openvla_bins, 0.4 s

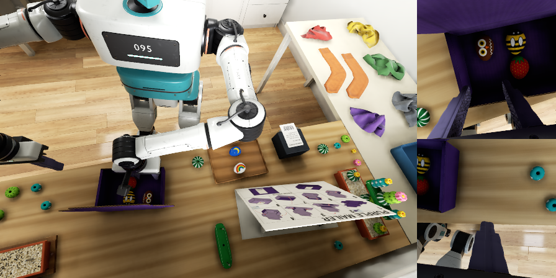R -517 94 652, 7 39 92, -100 7 4, 0. L -226 135 697, -10 41 91, -99 -3 -10, 56. Base. Camera 819, 11 -40 -91

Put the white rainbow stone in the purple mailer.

128 128 128 128 128 128 1 211 119 145 126 135 137 121 128 128 128
